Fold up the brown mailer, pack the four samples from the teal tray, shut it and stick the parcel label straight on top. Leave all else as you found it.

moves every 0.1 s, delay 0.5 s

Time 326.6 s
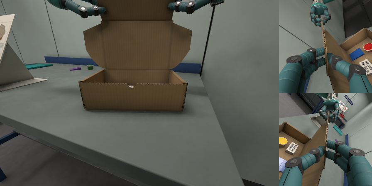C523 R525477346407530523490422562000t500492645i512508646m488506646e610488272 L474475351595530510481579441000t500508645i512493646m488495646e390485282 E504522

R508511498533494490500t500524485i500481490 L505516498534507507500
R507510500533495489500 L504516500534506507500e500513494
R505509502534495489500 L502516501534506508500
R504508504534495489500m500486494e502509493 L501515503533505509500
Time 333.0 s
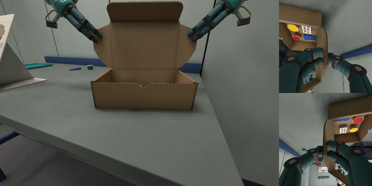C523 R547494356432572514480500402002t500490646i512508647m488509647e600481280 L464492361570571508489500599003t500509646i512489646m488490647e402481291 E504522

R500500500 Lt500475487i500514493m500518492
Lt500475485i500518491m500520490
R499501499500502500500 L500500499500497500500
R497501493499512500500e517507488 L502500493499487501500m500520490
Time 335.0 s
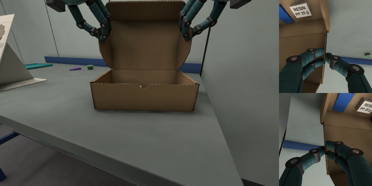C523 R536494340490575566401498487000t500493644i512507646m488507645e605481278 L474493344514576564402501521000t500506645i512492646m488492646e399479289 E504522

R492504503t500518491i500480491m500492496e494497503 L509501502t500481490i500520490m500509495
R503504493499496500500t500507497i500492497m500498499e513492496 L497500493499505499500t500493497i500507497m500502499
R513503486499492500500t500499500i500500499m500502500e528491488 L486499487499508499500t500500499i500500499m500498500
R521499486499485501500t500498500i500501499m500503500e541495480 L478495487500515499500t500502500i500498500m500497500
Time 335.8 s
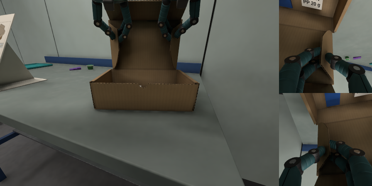C523 R529494341511575565401501515000t500491644i512510648m488505645e593469286 L480492344496576565400500493000t500508645i512487648m488494646e412469296 E504522

R514478490490503519500t500481500m500521500 L485480492488497482500t500521499i500489499m500480500
R514489502485510526500t500490501m500513501 L486489503483490475500t500511500m500488501
R513496511483513530500t500498501m500504501 L488497511481486472500t500502501i500498500m500496501
R513500514481515531500t500499501i500503500m500502501 L488501515480485471500t500500501i500497500m500498501e486512487
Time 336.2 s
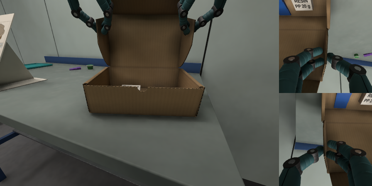C523 R537486333492575565401498490006t500488644i512513647m488509645e610466275 L472484337514575564402502519007t500511645i512485647m488490646e394466287 E504522

R513500514481515530500t500499500 L488501514479485471500m500499500
R513500513480515529500i500502500m500501500 L488501514477484472500i500498500
R512501513478515527500 L488502514476485475500
R512502514475515526500 L489502514474485476500
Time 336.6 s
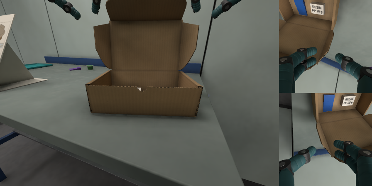C523 R542481332470580552408462505037t500472645i512525647m488526646e617468268 L466479336534580550408538503037t500528645i512475647m488474646e386468280 E504522

R512502514474514524500 L489502514472485478500
R511501513473513522500 L490502514471486480500
R511502512471513521500 L490502513470487481500
R511502512469512520500 L490503513468488482500
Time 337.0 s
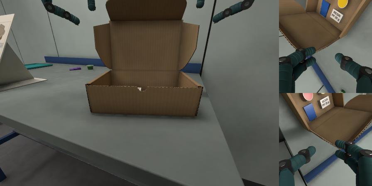C523 R547481337446575538437434540039t500471645i512527647m488527647e620475265 L462479342557575534433566466038t500528646i512472647m488473647e382473277 E504522

R511502512469510519500 L491503513467489483500
R510502512468510519500 L491503512467490484500
R508504512468510518500 L492505511467490485500
R504511511470509517500e488506509 L497511510469491485500
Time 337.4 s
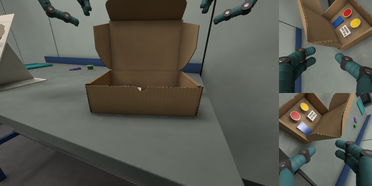C523 R552481342428565523472442577039t500471645i512528647m488527647e617479268 L458479347574565516465558426038t500528646i512472647m488473646e385478279 E504522

R498519509474508515500e491512505 L503519508473492487500
R490528504484505509500e494519500 L511528503483495492500
R483531500 L517531499
R488520499 L513521497
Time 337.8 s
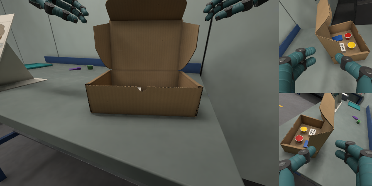C523 R556482347412547507500487599039t500471645i512528647m488527647e610481273 L454481353588547499492514401038t500528646i512472647m488473646e391481284 E504522

R495508499
hold
hold
R492500498498502500500 L510499500499500500500
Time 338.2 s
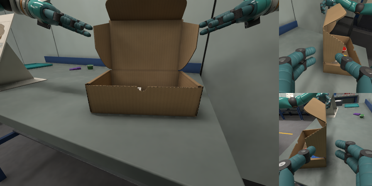C523 R552492349407537504507506600039t500471645i512528647m488527647e607488274 L458490354593537495498493400038t500528646i512472647m488473646e395488284 E504522

R482500494497504500500 L520498499498501500500e506497505
R478500493498503500500 L524498498498502501500e507497506
R478500494499502500500 L524498497498501500500
R477501497 L524500496
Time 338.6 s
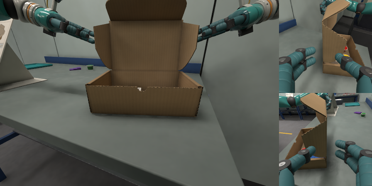C523 R550494348407537504507506600039t500471645i512528647m488527647e607489274 L460492353593537496498494400038t500528646i512472647m488473646e395490284 E504522

R476499499 L523499496500500500500
R476500501 L524499497t500501500
R478500502 L523499499
R486500501 L515500500
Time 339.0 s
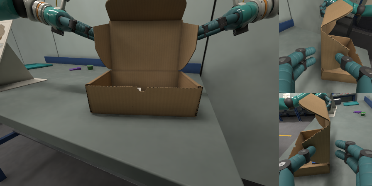C523 R542494346408538507511509599039t500472645i512528647m488527647e609492272 L469492352592537493496491401038t500528646i512472647m488473646e398489286 E504522

hold
hold
Ri500496500m500496500 Li500504500m500504500
Ri500495500m500495500 Li500505500m500505500
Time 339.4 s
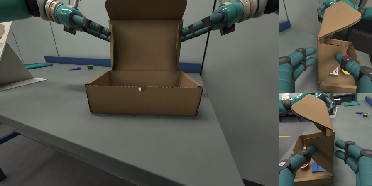C523 R531494346408538507511509599039t500472645i512528647m488527647e605493274 L480491351592537493496491401039t500529646i512472647m488473646e401491288 E504522

Ri500495500m500495500 Li500505500m500505500
Rt500505499i500497499m500497499 Li500505500m500505500
R499500501t500507499 Li500505500m500505500
R496500502t500508498i500497499m500497499 L504501502t500499500i500501500m500501500
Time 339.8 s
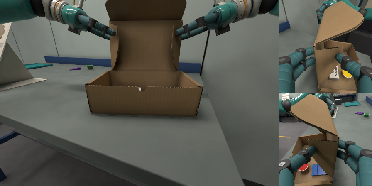C523 R531494346408538507511509599038t500472645i512527647m488527647e605493274 L480491351592537493496491401038t500529646i512473647m488473646e401491288 E504522

R493500504t500506499m500496499 L508501503t500488497i500506498m500507498
R491501505i500496499m500495499 L510501503t500484495i500510496m500510496
R490501505t500504499i500495499m500494499 L510500503t500491498i500506498m500506498
R490500504t500505499i500495499 L510500503t500493498i500507498m500507498
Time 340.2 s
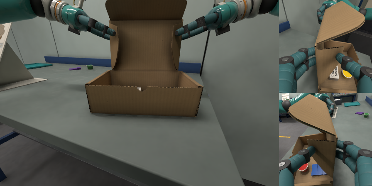C523 R531494347408538507511509599034t500473645i512524646m488524646e605493274 L480491351592537493496491401034t500530646i512478647m488478647e401491288 E504522

R491500504t500502500i500498500m500498500 L510500504t500495499i500507499m500507499
R491501505t500502500i500498500m500498500 L510501503t500495499i500507499m500507499
R491501505499501500500t500503500i500497500m500497500 L510500503t500493499i500506499m500506499
Rt500504499m500496499 L506500502t500492498i500506498m500506498
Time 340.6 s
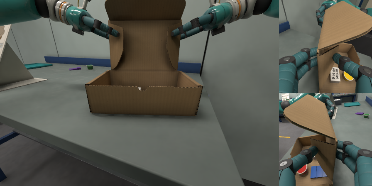C523 R528494348408538507511509599026t500478644i512521645m488520646e602493276 L484492352592537493496491401019t500520643i512484645m488484645e404491289 E504522

R498500501t500505499i500496499m500495499 Lt500491497i500507498m500506498
Rt500505499i500496499m500495499 Lt500492497i500507498m500507498
Rt500506499i500495499m500494499 Lt500491497i500507498m500507498
Rt500507498i500495499m500494499 L501500500t500490497i500508498m500508498
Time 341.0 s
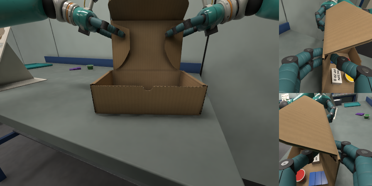C523 R524495350408538507512510599021t500480644i512518645m488518646e599493278 L488492354592537493496491401010t500516643i512489644m488490644e407491291 E504522

Rt500507498i500494499m500494499 Lt500489496
Rt500507498i500494499m500493498 Lt500488495i500509497m500509497
Rt500508498i500494499m500493498 Li500510496m500510496
Rt500509497i500493498m500492498 Lt500487495
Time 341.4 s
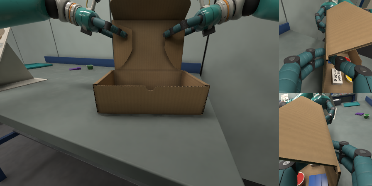C523 R523495351408538507512510599013t500484644i512514645m488514645e599493278 L488492354592537493496491401004t500514643i512492644m488492644e407491291 E504522

Rt500510496i500492497m500491497
R499500498502500500500t500511495i500491496m500490496 L499500498501500500500
R497501491510500500500t500512495i500490496m500489496e511505491 L497500491509500500500
R495501483518500499500t500513495i500489496 L495501483518500499500
R494503478521500499500m500489496 L494502478522500499500
R493504478521500499500t500514494i500488495 L493503478522500499500t500485493i500512495m500511495e471513476
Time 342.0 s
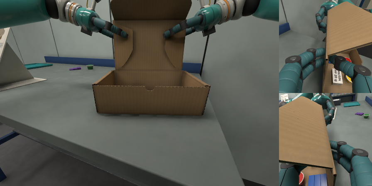C523 R523495351408538507512510599007t500487644i512511645m488512645e599493278 L489492354592537493496491401003t500513644i512493644m488493644e407491291 E504522

R494507479522500499500t500515493i500486494m500487495 L494505479522500499500t500483492i500514494m500513495
R494509480522500499500t500516492i500485493m500486494 L494508480522500499500t500481490i500516492m500515493
R494512481522500498500t500517492i500484493 L493510480522500499500t500480490i500518492
R493514482522500498500i500483493m500485494 L492512481522499499500t500479489m500516492
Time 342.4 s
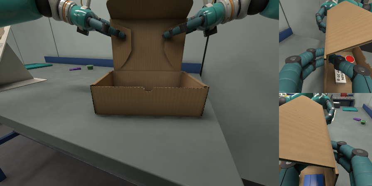C523 R521495344408535517512484598007t500488644i512511645m488511646e605497272 L487492347593537502496517401003t500513644i512492645m488493644e399495285 E504522

R493515483522500499500t500518491i500483492 L492513483522499499500
R494516484522501499500t500519491i500482492m500484493 L493515484522500500500
R496518486522501499500 L494516485523500500500
R497519487522500498500t500520490i500481491m500482492 L495517486523500499500
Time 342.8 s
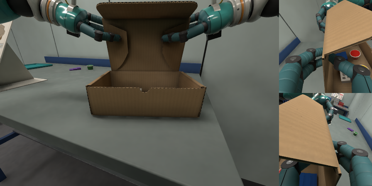C523 R519497336409531526511456589006t500488644i512511645m488511646e611505263 L484495339594533512496544410002t500513644i512492645m488493645e389502274 E504522

R498520488522500498500e498522477 L496518487522500499500
R498519490520501499500 L496517489520499499500
R500513494512501499500 L497511494512499500500
R500504500503500500500 L498503499503500500500
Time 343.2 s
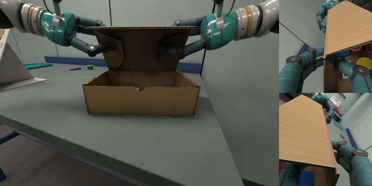C523 R516503329409521536511429570006t500488644i512511645m488511646e613515252 L482500332594526523497571430002t500513644i512493645m488493645e384511262 E504522

R501493507490500500500 L499492507490501500500
R502485513479500501500 L500484513479501500500t500482491i500516492m500514493
R502481517475499501500 L501481518475500501500t500486494i500512494m500511495e497466532
R502483518474499501500 L501482519474500502500t500484492i500514493m500512494
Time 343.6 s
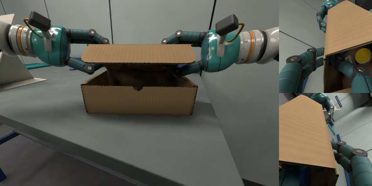C523 R515509324409513540509413548006t500488644i512511645m488511646e611523244 L481506327594517529499587452002t500513644i512493645m488493645e384520252 E504522

R501483518474500501500 L501483519474500501500t500485493i500513494m500512495
R501485518476500501500t500514494i500487494m500488495 L501485518476500501500t500489496i500509496m500508497
R500491511485500501500t500505498i500495498m500496498 L501491512485500501500t500496499i500503499m500503499
Rt500499500i500501500m500501500 Lt500501500i500499500m500499500
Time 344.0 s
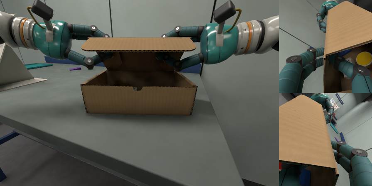C523 R516504329409521536510427567006t500488644i512511645m488511646e613515252 L481501331594524523498574432003t500513644i512493645m488493645e383512261 E504522

R499499500499500500500t500498500i500502500m500502500 L501499499499500500500t500502500i500498500m500498500
Rt500497500i500503500m500503500 Lt500503500i500497500m500497500
R500500500t500496500i500504500m500504500 Lt500504500i500496500m500496500
Rt500486500i500514500m500514500 Lt500513500i500483500m500484500
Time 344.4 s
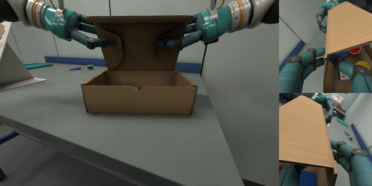C523 R516498335409530528511452587007t500487644i512511645m488511646e611506262 L481495338594532514497548412004t500514644i512493646m488493645e386502271 E504522

Rt500480500i500519500m500518499 Lt500520500i500478500m500481501
Rt500481500i500518500m500513500 Lt500520500i500481500
Rt500491500i500510500m500506500 Lt500515499i500492500
Rt500496501i500505501m500506501 Lt500513499i500495500m500493500
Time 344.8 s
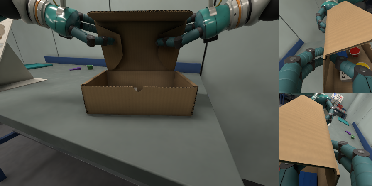C523 R516498335409530528511453588015t500483644i512515646m488515646e611506262 L481495338593533514497547412011t500518645i512489646m488489646e387502272 E504522

R504501498499499500500t500498501i500503501m500507501 L499501498t500512499i500494500m500491500
R507501496t500497500i500504500m500507500 L497502496499501500500t500511499i500492500m500490500
R509501496498499499500t500493500i500508500m500510500 L497502496498501500500t500504501i500490500m500489500
R509501495498498499500t500497500i500504500m500504500 L497503496498500500500t500498501i500492500m500492500
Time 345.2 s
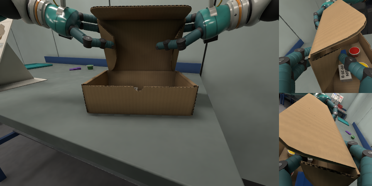C523 R516498335409530528511453587052t500463645i512534646m488531646e611506262 L482495338593533514497547412052t500540645i512468646m488471647e387502272 E504522

R509502495498498499500t500490500i500510500m500510500 L497503495498500500500t500502501i500488500m500488500
R509502495498498499500t500496500i500504500m500504500 L497502495498501500500t500498501i500494500m500494500
R509501496498498499500t500489500i500511500m500511500 L497502495498501501500t500507501i500489500m500488500
R509501496498498499500t500488500i500512500m500512500 L497502496498500501500t500507500i500490500m500490500
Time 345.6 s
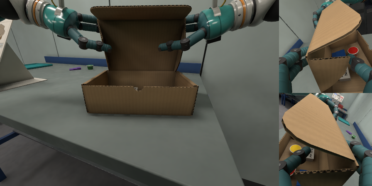C523 R519499334409531526509455589066t500458645i512541647m488541647e612506261 L481496337594533513496546411076t500552644i512459646m488459647e386502271 E504522

R505501497 L498502498498500500500t500507500
R501501499
L501500500
L501500500
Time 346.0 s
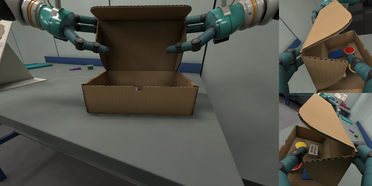C523 R523499332408533522506457590079t500451645i512548647m488547647e614505259 L479497335593534511495544410085t500552645i512450646m488450647e384502270 E504522

hold
hold
hold
R518501498 L479501500501500500500
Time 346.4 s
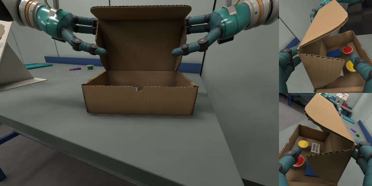C523 R524500331408534521505458590099t500441645i512557647m488557647e614505259 L479497334593534511495542409099t500559645i512442646m488442647e384502269 E504522

R535500496500500499500 L459503500500500500500t500497500i500502500m500502500
R540494495496501495500 L454503501495498501500t500494500i500503500
R534487494490502490500t500496500i500504500m500504500 L461503504488495502500i500504500m500503500
R524478494482502484500m500505500 L475504510477491504500i500506500m500505500
R512472494475503478500 L489505515468488505500t500494500i500509500m500508500
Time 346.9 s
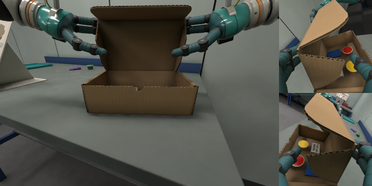C523 R526500330408534521505458590099t500441645i512557647m488557647e615505257 L476497334593534511495543410100t500559646i512442646m488442647e383502268 E504522

R500471495474504473500i500502500 L498505517464487505500t500492500i500511500m500512500e505475520
R488475497477504471500 L500506517463486506500t500492500m500512500
R471485499484502472500 L501505516464485507500t500494500i500512500m500512500
R458493501492500475500 L502504516465484507500t500494500i500508500m500512500
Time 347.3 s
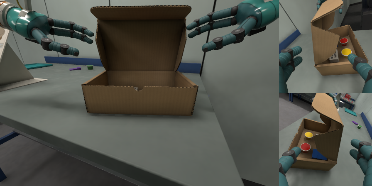C523 R541495328415549517502471596105t500438645i512560647m488560647e622493256 L460499337591539511501525403090t500554645i512447646m488446647e377498264 E504522

R453498503496499480500 L502505516465482507500t500494500i500512500m500512500
R452500503498499484500 L502504517466481508500t500492500i500512500m500512500
R455502502499499490500 L502505517467481509500t500488500i500512500m500512500
R457502501500500495500 L502505517467480510500t500488500i500512500m500508500
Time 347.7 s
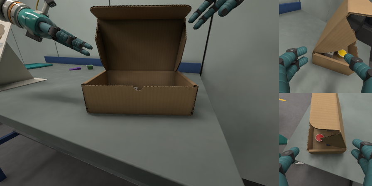C523 R537485326442582499503503600108t500437645i512562647m488562647e611470273 L459501344585552505523472407069t500545646i512458646m488459647e381488273 E504522

R458503502e467493511 L504507517468479511500t500488500i500512500m500512500
R461503502500500500500 L507510516470479511500t500488500i500512500m500509500
R475502501 L514519514475482509500t500488500i500507500m500506500
L523530512481487507500t500488500i500505500m500506500
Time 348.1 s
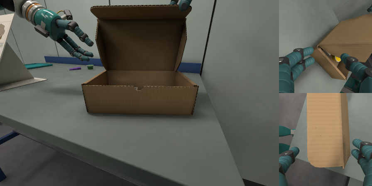C523 R518485328464593494503507600108t500437645i512562647m488562647e591462287 L459503351578563498550437441046t500536646i512472647m488474647e390481282 E504522

L531534509489493504500t500497499i500503499m500504499
L536533504t500490495i500511496m500512496
L541525500t500496499i500502499m500503499
L545514498t500489497i500506498m500507498e518506506
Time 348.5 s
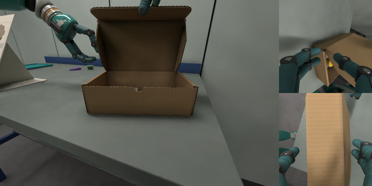C523 R503487328466594494503507600108t500437645i512562647m488562647e578460290 L462509357569571491571430490018t500520646i512485647m488484647e403477291 E504522

L547505497t500485494i500509496m500510496
L544502497t500502501i500498501m500499501
L528499498t500508504i500494503m500494503
L509500499
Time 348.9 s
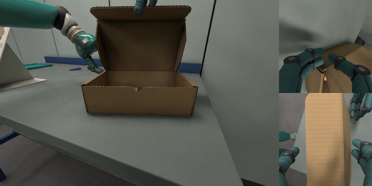C523 R503487328465594494503507600108t500437645i512562647m488562647e578460290 L480523360568573488573432501001t500510643i512492645m488492645e415483296 E504522

Lm500496501
hold
R500501499499500499500t500505500i500497500m500497500 L501500500
R500503492496499495500i500496499 L507500499
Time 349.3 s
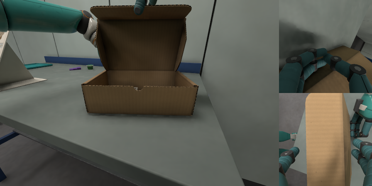C523 R503487328465594495503507600108t500437645i512562647m488562647e578460291 L494524358567573488574432501000t500508643i512492645m488493645e422483298 E504522

R499504486492498491500t500505500i500492500m500493500 L512500498499499500500
R498504488487496493500i500496500m500496500 L515499498
R499503493484495497500t500506500i500492500m500493499e480494503 L514499498
R501504497483495499500t500508500i500490500m500501500e481492502 L512499496
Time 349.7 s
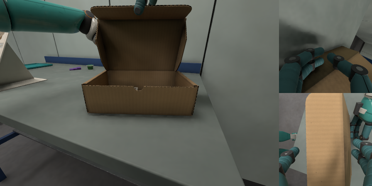C523 R503487328466594494503508600106t500438645i512561647m488561647e578460291 L495524358567573488573432501005t500512645i512489646m488489646e423483298 E504522

R501503501486496499500t500509500i500488500e481492501 L508499494
R500505504492498499500t500507500i500488500 L504500496
R499506506499500499500t500506500i500502500
R499507507t500506500
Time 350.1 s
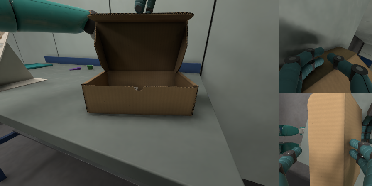C523 R502489323475594476500525597094t500444645i512554647m488555647e571458292 L501523358568573488573432502005t500512645i512489646m488489646e426483299 E504522

R500507507502501500500t500506500m500501500
R500505505t500506500
Rt500506500
Rt500510500
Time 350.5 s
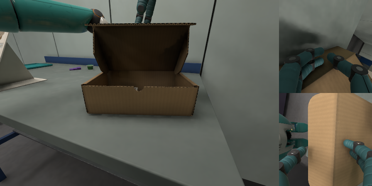C523 R503491325477590463497537593080t500454645i512545647m488558647e565456292 L503523356567573488574432502005t500512645i512489646m488489646e425484299 E504522

R500500500502500500500t500501500i500497500m500498500
R499502499507501499500t500502499i500495500m500496500
R499504497513503498500t500503499i500493500m500494500
R499505495515504497500
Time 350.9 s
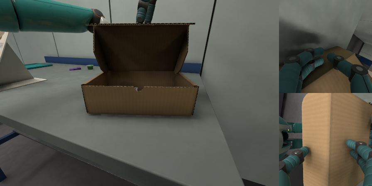C523 R503492326477591465497536593078t500459646i512549647m488559647e564457293 L503523356568573488573432502005t500512645i512489646m488489646e425484299 E504522

R499506495516504497500t500505500i500495500m500495500
R499506496516504498500t500505500i500496500m500496500
R499507496516504498500t500505500i500496500m500496500e518494495
R498507496516503498500t500506500i500496500m500496500
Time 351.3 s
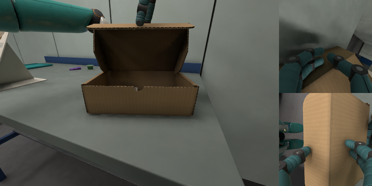C523 R502493326478594474500526596071t500462645i512545647m488555647e569457292 L503523356568573488573432502005t500512645i512489646m488489646e425484299 E504522

R498507496516503498500t500506500i500496500m500496500
R499509496516503498500t500506499i500496500m500496500
R499509496516503498500t500506499i500496500m500496500
R498509495516503499500i500496499m500496499
